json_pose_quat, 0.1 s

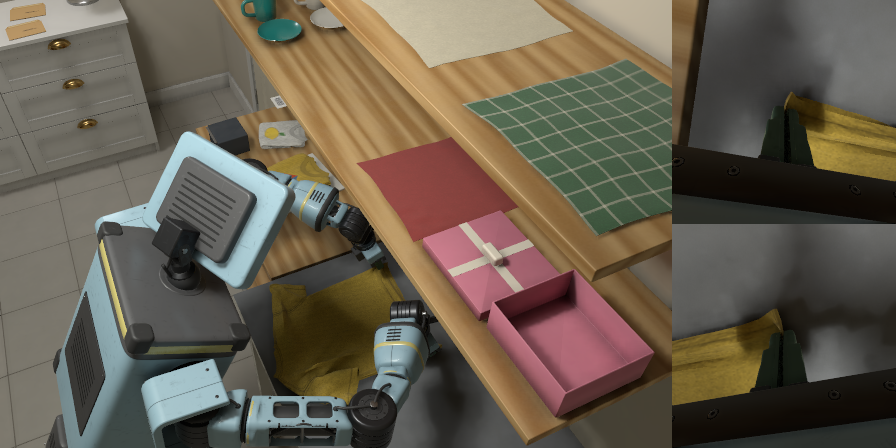R 662 -162 29, 38 1 -93, 0 -100 -1, 2. L 675 159 29, 36 -1 -93, 0 -100 1, 3. Base. Camera 76 -947 1449, 28 65 -71, 91 -41 -2
{"right": {"position": [0.662, -0.162, 0.029], "rotation": [0.003, -0.981, 0.002, -0.192], "gripper": 0.002}, "left": {"position": [0.675, 0.159, 0.029], "rotation": [0.005, 0.983, 0.001, 0.183], "gripper": 0.003}, "base": [0.000, 0.000, 0.000]}

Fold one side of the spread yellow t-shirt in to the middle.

{"right": {"position": [0.662, -0.163, 0.029], "rotation": [0.001, -0.981, 0.002, -0.192], "gripper": 0.000}, "left": {"rotation": [0.004, 0.983, 0.001, 0.185], "gripper": 0.005}}
